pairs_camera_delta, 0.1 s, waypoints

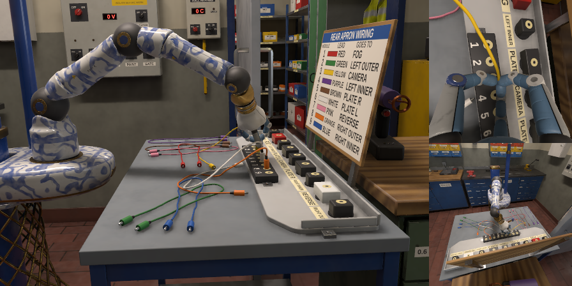R 143 -2 1272, 32 68 66, 85 10 -52, 1, tips 0 -14 132, 6 0 133, -4 3 133. Base. Camera 1203, -3 -97 -22

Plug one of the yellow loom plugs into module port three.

position x=+2 y=-2 z=-2 rotation rx=-0.4 ry=+0.1 rz=-0.4 grip=-1 thumb thumb_x=+0 thumb_y=+8 thumb_z=-4 index index_x=-13 index_y=-4 index_z=-7 middle middle_x=+7 middle_y=-5 middle_z=-7 | base forward=+0 left=+0 turn_left=+0.0
